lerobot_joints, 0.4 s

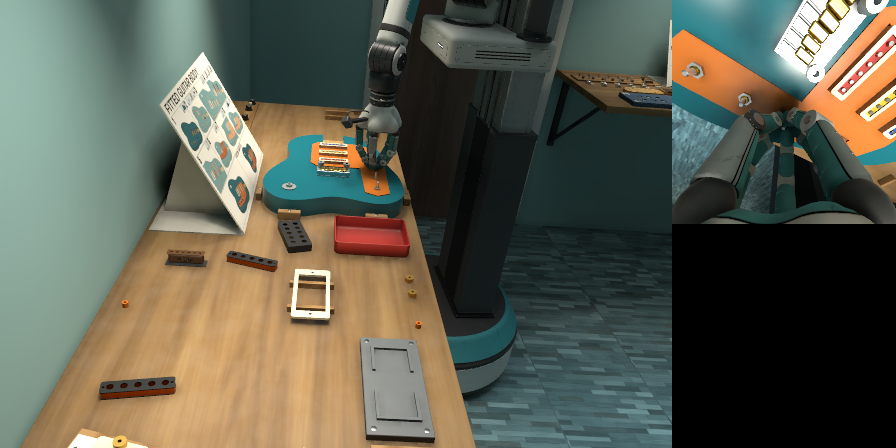R joints -52 45 112 0 23 165, 352 371 62, 0 0 -100, -40 -92 0, 4, tips 0 -11 147, 9 -5 147, 8 5 147, -1 9 145, -10 1 147. Torso joints 830. Base. Camera 600 1634 600, -11 -87 -49, -99 9 7
{"j1.pos": -51.8, "j2.pos": 44.5, "j3.pos": 112.4, "j4.pos": -0.2, "j5.pos": 23.0, "j6.pos": 165.4, "grip.pos": 2, "thumb_x.pos": 0.0, "thumb_y.pos": -10.6, "thumb_z.pos": 147.0, "index_x.pos": 8.9, "index_y.pos": -5.1, "index_z.pos": 146.7, "middle_x.pos": 8.4, "middle_y.pos": 4.6, "middle_z.pos": 147.1, "ring_x.pos": -1.4, "ring_y.pos": 9.1, "ring_z.pos": 144.7, "little_x.pos": -10.3, "little_y.pos": 0.5, "little_z.pos": 146.9, "t1.pos": 830.2, "forward.pos": 0.0, "left.pos": 0.0, "turn_left.pos": 0.0}

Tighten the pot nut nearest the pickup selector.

{"j1.pos": -51.8, "j2.pos": 44.4, "j3.pos": 112.4, "j4.pos": -0.3, "j5.pos": 23.1, "j6.pos": 122.0, "grip.pos": 6, "thumb_x.pos": 0.0, "thumb_y.pos": -14.6, "thumb_z.pos": 146.9, "index_x.pos": 12.9, "index_y.pos": -6.0, "index_z.pos": 145.9, "middle_x.pos": 10.2, "middle_y.pos": 8.7, "middle_z.pos": 146.2, "ring_x.pos": -4.3, "ring_y.pos": 11.9, "ring_z.pos": 144.8, "little_x.pos": -15.1, "little_y.pos": 0.8, "little_z.pos": 146.5, "t1.pos": 830.4, "forward.pos": -0.2, "left.pos": 0.0, "turn_left.pos": 0.0}
